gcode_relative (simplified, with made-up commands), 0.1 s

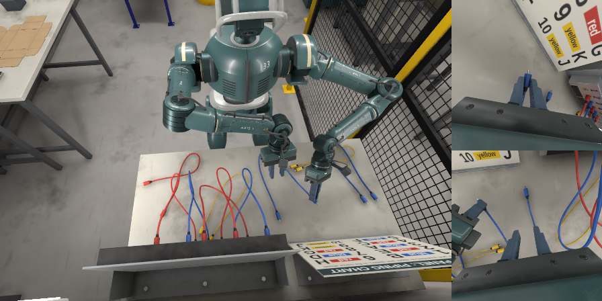R 436 83 137, 34 6 -94, 16 -99 0, 28. L 510 223 61, 65 -12 -75, 42 -76 49, 14. Base. Camera 750 -108 887, -49 1 -87, 7 100 -2

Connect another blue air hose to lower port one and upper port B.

T1 G91 G1 X20.1 Y1.7 Z-16.4 A-0.3 B1.1 C-0.2 S28.2
T2 G91 G1 X0.0 Y0.8 Z0.0 A0.0 B0.0 C0.2 S0.1
